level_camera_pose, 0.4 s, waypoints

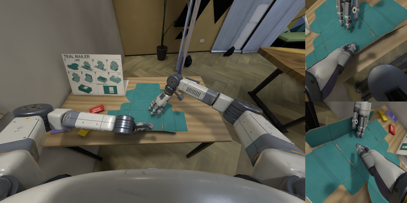R 81 582 388, 26 97 0, -92 25 -31, 16, tips 55 104 74, 27 143 97, 20 125 123, -18 145 97, -40 123 85. L -63 589 191, 13 91 -40, -7 -39 -92, 32, tips 55 -104 75, 27 -143 97, 4 -158 97, -18 -144 98, -40 -123 85. Base. Head 0 52. Camera 1401, 0 79 62, 100 0 0
R520646347526597500408525469016t500500500i500500500m500500500r500500500l500500500 L484647298513591460493461408032t500500500i500500500m500500500r500500500l500500500 B500500500 E500500

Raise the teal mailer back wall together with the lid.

R531643349523597498403523488027m487523484r501500501 L484651294513584448493448415017i500499499m494532527r502513511 E502500
